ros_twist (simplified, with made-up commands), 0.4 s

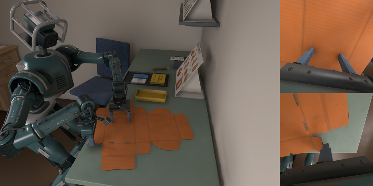R 386 -354 846, 1 0 -100, 18 -98 0, 0. L 460 -104 795, 0 0 -100, -98 -18 0, 80. Base. Camera 693 -1021 1506, -12 86 -50, 99 13 0

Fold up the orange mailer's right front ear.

right_twist: {linear: {x: -0.027, y: 0.141, z: 0.014}, angular: {x: 0.00, y: 0.00, z: 0.00}}
right_gripper: {position: 0.000}
left_twist: {linear: {x: 0.000, y: 0.000, z: 0.000}, angular: {x: 0.00, y: 0.00, z: 0.00}}
left_gripper: {position: 0.080}
cmd_vel: {linear: {x: 0.000, y: 0.000}, angular: {z: 0.000}}
